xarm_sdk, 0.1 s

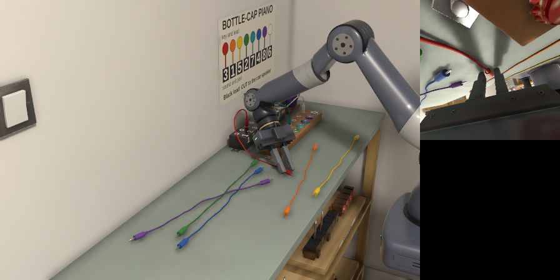R 464 22 836, -58 40 -71, -58 -82 1, 20. Base. Camera 30 1211 1467, 46 -80 -40, -87 -49 -2
arm.set_servo_cartesian([463.9, 22.4, 836.4, 179.2, 44.9, -35.8])
arm.set_gripper_position(153)
base.move(0.0, 0.0, 0.0)

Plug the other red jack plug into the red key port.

arm.set_servo_cartesian([463.6, 22.5, 835.7, 179.3, 44.9, -35.7])
base.move(0.2, -0.2, 0.0)
